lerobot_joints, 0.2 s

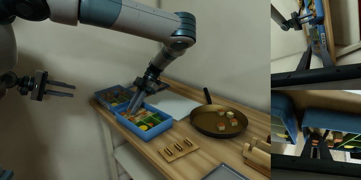R joints 42 67 -77 84 -65 80 53, 362 -415 44, -47 53 -71, -75 -66 0, 20. L joints -7 8 -42 131 21 -59 74, 375 -139 158, 42 -79 -44, -25 37 -89, 30. Torso joints 867. Base. Camera -441 -532 512, 91 10 -41, 7 -99 -9
{"right_j1.pos": 42.0, "right_j2.pos": 66.6, "right_j3.pos": -77.0, "right_j4.pos": 84.5, "right_j5.pos": -64.5, "right_j6.pos": 79.9, "right_j7.pos": 53.0, "right_grip.pos": 16, "left_j1.pos": -7.1, "left_j2.pos": 8.4, "left_j3.pos": -42.4, "left_j4.pos": 130.6, "left_j5.pos": 20.7, "left_j6.pos": -58.6, "left_j7.pos": 74.1, "left_grip.pos": 23, "t1.pos": 866.6, "forward.pos": 0.0, "left.pos": 0.0, "turn_left.pos": 0.0}

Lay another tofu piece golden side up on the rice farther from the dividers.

{"right_j1.pos": 42.0, "right_j2.pos": 66.5, "right_j3.pos": -77.0, "right_j4.pos": 84.4, "right_j5.pos": -64.5, "right_j6.pos": 80.0, "right_j7.pos": 53.0, "right_grip.pos": 22, "left_j1.pos": -7.0, "left_j2.pos": 8.4, "left_j3.pos": -42.4, "left_j4.pos": 130.6, "left_j5.pos": 20.7, "left_j6.pos": -58.6, "left_j7.pos": 74.1, "left_grip.pos": 23, "t1.pos": 866.5, "forward.pos": 0.1, "left.pos": 0.0, "turn_left.pos": 0.0}
